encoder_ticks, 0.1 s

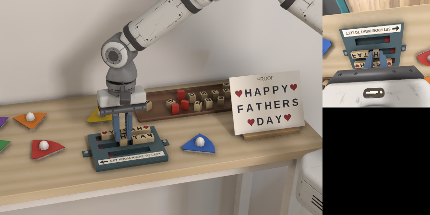R joints -45 52 81 3 49 -124, 500 453 42, -4 1 -100, 23 97 0, 17. Torso joints 497. Base. Camera -492 886 743, 76 -41 -50, -47 -88 1
1536,2634,2967,2083,2604,638,17,497,0,0,2048

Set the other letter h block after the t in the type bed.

1540,2640,2960,2104,2616,619,0,497,0,0,2048
